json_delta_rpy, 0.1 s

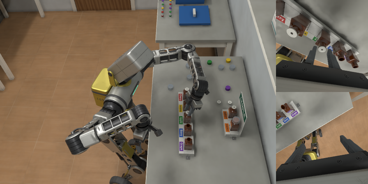R 281 -290 326, 0 0 -100, 0 -100 0, 110. L 400 79 123, -24 -20 -95, 64 -77 0, 34. Base. Camera 588 -893 1469, -30 58 -76, 92 37 -8

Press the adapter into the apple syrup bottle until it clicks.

{"left": {"position": {"x": 0.3, "y": 0.3, "z": 3.1}, "rotation": {"roll": 2.1, "pitch": -2.6, "yaw": 0.0}}}
